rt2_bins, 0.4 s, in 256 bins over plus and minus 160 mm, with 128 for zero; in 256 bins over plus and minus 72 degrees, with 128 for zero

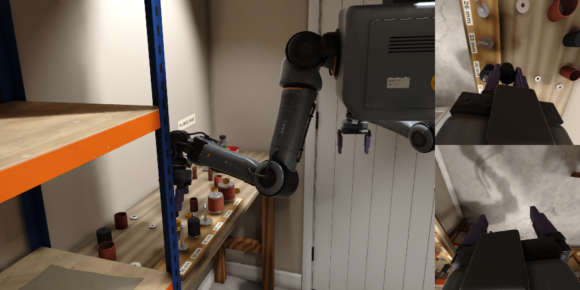R 535 8 180, 0 0 -100, 0 -100 0, 94. L 61 646 136, -21 10 -97, 42 91 1, 32. Base. Camera -1079 329 668, 95 14 -27, 13 -99 -4

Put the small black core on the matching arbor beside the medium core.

0 128 128 128 128 128 128 0 78 99 140 128 128 136 195 128 128 128
